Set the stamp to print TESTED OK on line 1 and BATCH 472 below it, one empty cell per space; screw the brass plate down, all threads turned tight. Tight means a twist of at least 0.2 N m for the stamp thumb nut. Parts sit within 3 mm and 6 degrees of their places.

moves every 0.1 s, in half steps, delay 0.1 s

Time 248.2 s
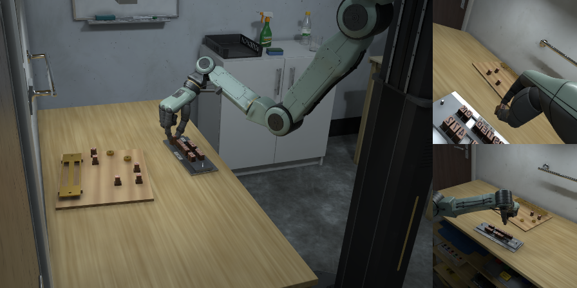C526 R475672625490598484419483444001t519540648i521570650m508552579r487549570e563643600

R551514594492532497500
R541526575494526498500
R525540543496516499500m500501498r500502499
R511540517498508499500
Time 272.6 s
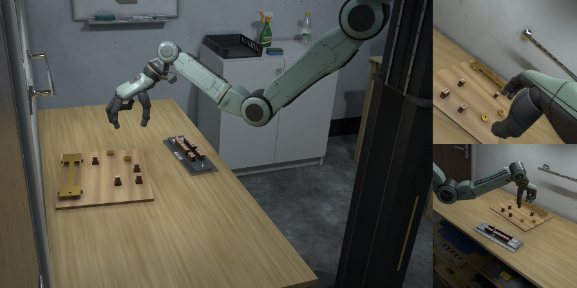C526 R439657611493600498406493467070t519511649i531601650m508601649r487548580e543633594

hold
R502502501
R502510501e500508500
R500524500e499524502
R500540500e500538500
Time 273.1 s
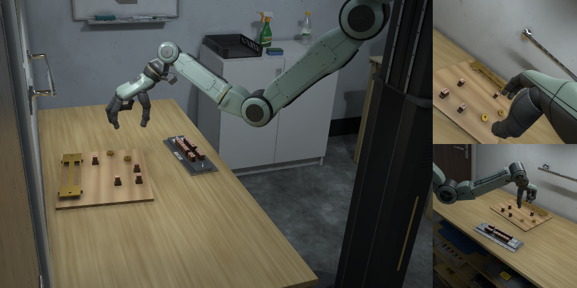C526 R439658612492600498406492467070t519511649i531601650m508601649r487548580e543634594

R500550500e503544499
R500550500e503542499
R500540500e500538500
R500536500e499538502
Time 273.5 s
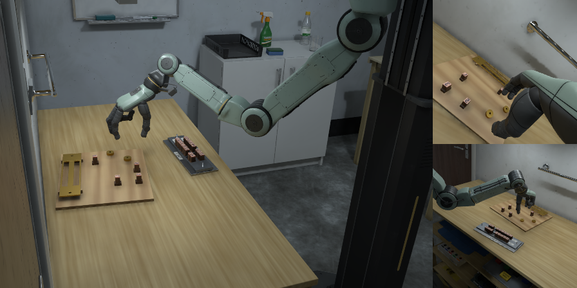C526 R439668612493600498406492467070t519511649i531601650m508601649r487548580e543643594

R500538500e499540502
R501534498e497540501
R501520498e496532502
R500506500
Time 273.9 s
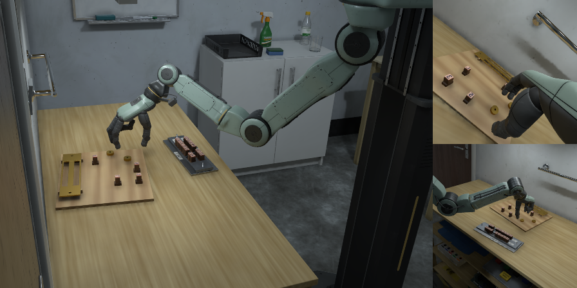C526 R439676612493600498406492467070t519511649i531601650m508600649r487548580e543651594

hold
hold
hold
hold
